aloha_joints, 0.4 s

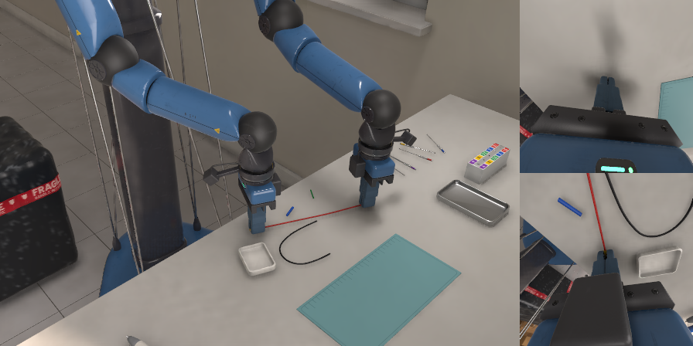R joints -28 14 68 0 -83 -44, 463 -12 812, 0 0 -100, 95 -31 0, 5. L joints 1 19 63 0 -81 -109, 540 226 818, 0 0 -100, 95 -31 0, 1. Torso joints 792. Camera 1155 -495 1552, -66 47 -58, 58 81 0
[0.023, 0.329, 1.092, 0.003, -1.422, -1.910, 0.01, -0.491, 0.245, 1.195, -0.003, -1.442, -0.764, 0.05, 0.792]

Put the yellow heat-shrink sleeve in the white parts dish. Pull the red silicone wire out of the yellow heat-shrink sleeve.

[0.091, 0.375, 1.014, 0.000, -1.390, -1.977, 0.00, -0.490, 0.245, 1.194, -0.003, -1.441, -0.765, 0.07, 0.792]
